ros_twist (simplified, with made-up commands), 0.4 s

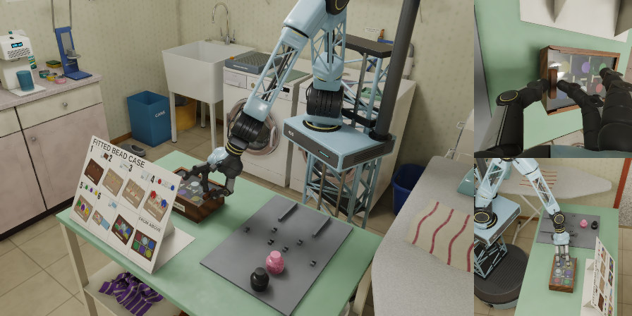R 629 86 917, 36 -24 -90, 34 -87 37, 13, tips 0 -19 175, 30 95 176, 0 18 178, -30 94 176. Camera 1099 1036 1670, -45 -74 -51, -86 51 1

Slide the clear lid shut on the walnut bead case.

twist: {linear: {x: 0.000, y: 0.000, z: 0.001}, angular: {x: 0.00, y: 0.00, z: 0.00}}
gripper: {position: 0.026}
thumb: {thumb_x: 0.000, thumb_y: -0.021, thumb_z: 0.000}
index: {index_x: 0.000, index_y: 0.038, index_z: -0.020}
middle: {middle_x: 0.000, middle_y: 0.019, middle_z: 0.001}
ring: {ring_x: 0.000, ring_y: 0.044, ring_z: -0.024}
